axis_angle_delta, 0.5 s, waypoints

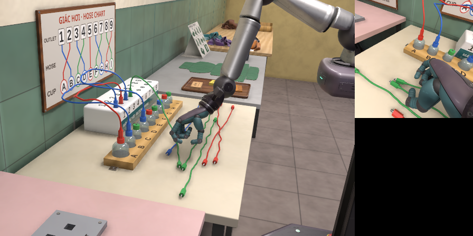R 562 299 58, -8 45 -89, 98 19 0, 14, tips 17 26 106, 17 68 108, 7 43 74, -10 40 66, -21 39 59. Base. Camera 368 1385 566, 19 -92 -35, -97 -23 6

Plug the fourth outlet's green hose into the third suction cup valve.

position: 0.0 1.0 -0.6; rotation: -0.81 -0.06 0.58 1.6; gripper: 1.4; thumb: 0.0 0.0 0.0; index: 0.0 0.0 0.0; middle: 0.0 0.0 0.0; ring: 0.0 0.0 0.0; little: 0.0 0.0 0.0
base: 0.0 0.0 0.0
